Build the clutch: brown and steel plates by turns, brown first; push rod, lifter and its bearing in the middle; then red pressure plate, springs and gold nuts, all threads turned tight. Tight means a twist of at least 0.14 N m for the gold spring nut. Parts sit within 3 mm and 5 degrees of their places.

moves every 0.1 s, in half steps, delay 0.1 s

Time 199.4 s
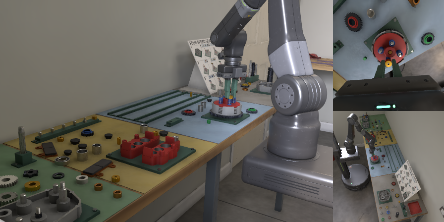C516 R567590609501600500599499515019e582462549

R498500499500618500500
R498500499501620498500
R498500499501620498500
R498500499503618499500
R498500499503618499500
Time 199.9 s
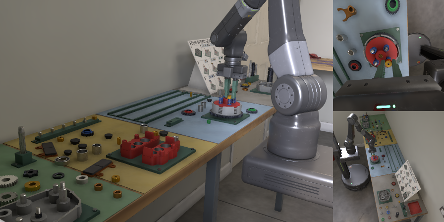C516 R567590609501600500556499417019e582462549

R498500499500618500500
R498500499500618500500
R498500499502618501500
R498500499502618501500
R498500499500610500510
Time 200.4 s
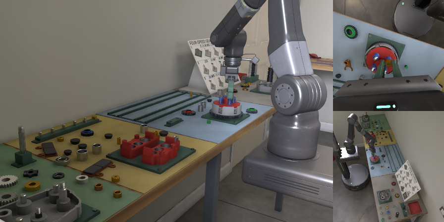C516 R567590609501600500460500408019e582462549

R498500499500568500507
R498500499502524501500
hold
R498500499500500500500
hold
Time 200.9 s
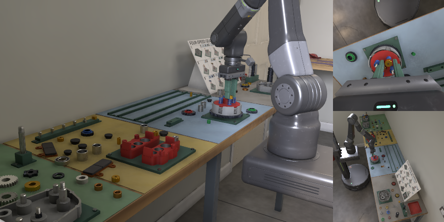C516 R567590609500600500426500433026e581462550

hold
hold
R501498498500450500500
R501498498500400500500
R501498498500384500500
